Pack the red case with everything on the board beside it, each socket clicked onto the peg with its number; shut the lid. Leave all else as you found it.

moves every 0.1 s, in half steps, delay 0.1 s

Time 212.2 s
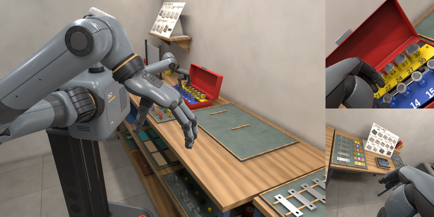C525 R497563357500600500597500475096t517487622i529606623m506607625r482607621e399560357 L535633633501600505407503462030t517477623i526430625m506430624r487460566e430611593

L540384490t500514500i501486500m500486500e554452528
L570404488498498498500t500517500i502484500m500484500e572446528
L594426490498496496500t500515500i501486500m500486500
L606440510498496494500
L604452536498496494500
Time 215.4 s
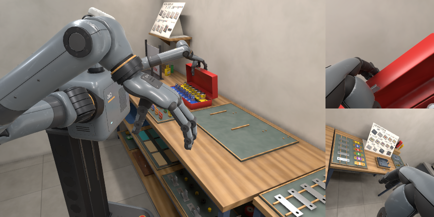C525 R496563356500600500597500475096t517487622i529606623m506607625r482607621e399560357 L558616639510599506410511458079t517499623i528405624m506404624r487460565e449595601

L436528478502500492500i500503500r500499503
L440536478508500480500r500499500
L444546478510500474500
L454554482512500472500
L462550486512500472500i500499500m500500501r500500499
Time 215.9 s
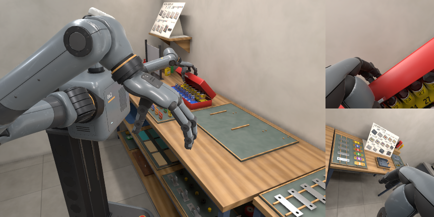C525 R496563356500600500597500475096t517487622i529606623m506607625r482607621e399560357 L541625632525596512413528459075t517499623i528408624m506408624r487460568e424613591

L466546486512500472500m500499500
L472544486512500474500
L478542488512500476500
L484538492510500480500t499499500m500499500
L486534494508500484500
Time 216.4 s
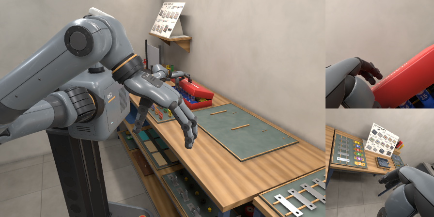C525 R497563356500600500597500475096t517487622i529606623m506607625r482607621e399560357 L534635629545586522422551463076t517500623i528408624m506408624r487460567e414626576

L488528496506500486500
L490520496504500488500t500498501
L496512498
hold
hold
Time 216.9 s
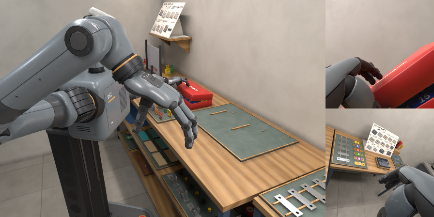C525 R497563357500600500597500475096t517487622i529606623m506607625r482607621e399560357 L532642628555579527429561466077t516501624i528408624m506407625r487460567e411633566

hold
L498504500502500498500t501496500
L496508500502500494500
L496510500502500494500
L498510498502500496500
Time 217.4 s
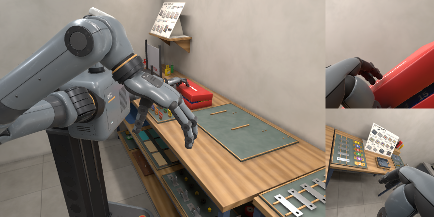C525 R497563357500600500597500475096t517487622i529606623m506607625r482607621e399560357 L532643628557577527430563467076t517499624i528408624m506407625r487460567e411634564

L500506498502500496500
L500506500
L498504500500502498500
L498504500500500498500
L500504500502500498500
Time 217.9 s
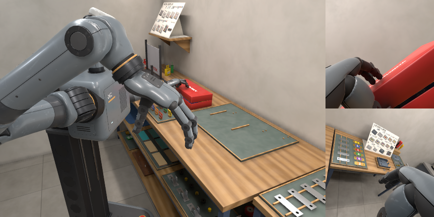C525 R497563357500600500597500475096t517487622i529606623m506607625r482607621e399560357 L531645628559575528432566468075t517499623i528408624m506407625r487460567e410634563

L500504500502500498500
L500504500
L500504500t500498501
L500504500
L500504500
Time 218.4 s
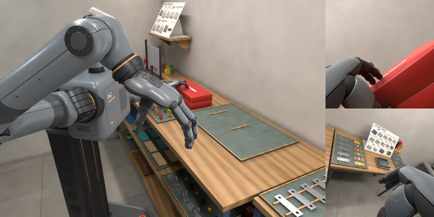C525 R497563357500600500597500475096t517487622i529606623m506607625r482607621e399560357 L531646628560574529433567468076t517500624i528408624m506407625r487460567e410635561

L500506500
hold
L488500496
L476490490
L472472490496502508500t500501499
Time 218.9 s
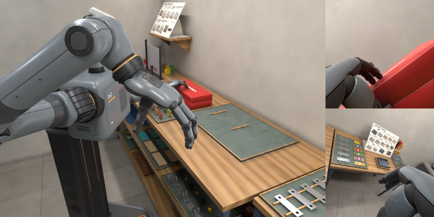C525 R497563357500600500597500475096t517487622i529606623m506607625r482607621e399560357 L530646627560574529433567468075t517498624i528407624m506406624r487460567e409635561

L474452490492502518500
L474428490488504528500
L472410490484504536500e472402574
L472404488482506540500t500501500e494420566
L472408488484506538500e518452554
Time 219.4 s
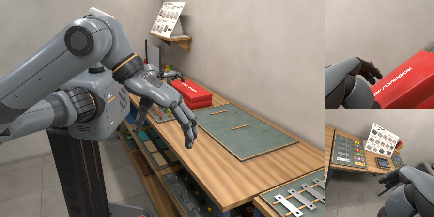C525 R497562357500600500597500475096t517487622i529606623m506607625r482607621e399560357 L520627624539590517417543464076t517499623i528407624m506407625r487460567e401615574

L478428490488504530500e526476542
L486450492492502520500e526490530
L492474496494502512500e518494518
Le508498506
L500500502500500500500
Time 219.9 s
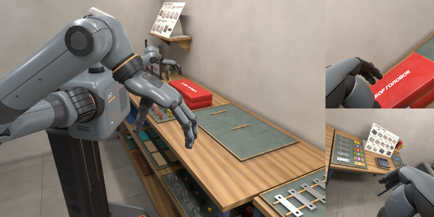C525 R497562357500600500597500475096t517487622i529606623m506607625r482607621e399560357 L516615622524597509410526464076t517500623i528407624m506407625r487460567e406611581

hold
L500500500
hold
hold
hold
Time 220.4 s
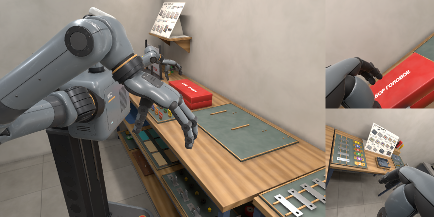C525 R497563357500600500597500475096t517487622i529606623m506607625r482607621e399560357 L516615622524597510411526464076t517500623i528407624m506407625r487460567e406611581

hold
hold
hold
hold
